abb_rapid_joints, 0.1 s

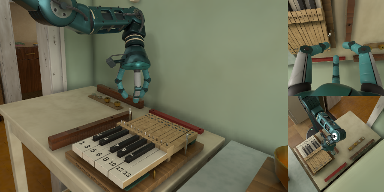R joints -53 50 42 -34 -112 -62, 437 376 120, 2 3 -100, -30 95 2, 42, tips 0 -29 153, 25 15 153, -26 15 152. Torso joints 777. Base. Camera 513 -300 358, -6 94 -33, 99 8 6
MoveAbsJ [-52.8,50.3,42.4,-34.4,-112.5,-61.8], vmax, fine, tool0;
g_MoveTo 42.3;
Set_thumb [0.0,-29.3,152.7];
Set_index [25.4,14.7,152.9];
Set_middle [-25.8,14.9,152.4];
Set_torso [777.5];
Set_base [0.0,0.0,0.0];

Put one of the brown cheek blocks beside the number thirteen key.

MoveAbsJ [-57.8,40.4,60.1,-41.8,-112.6,-81.0], vmax, fine, tool0;
g_MoveTo 42.1;
Set_index [25.5,14.9,152.9];
Set_middle [-25.6,14.6,152.4];
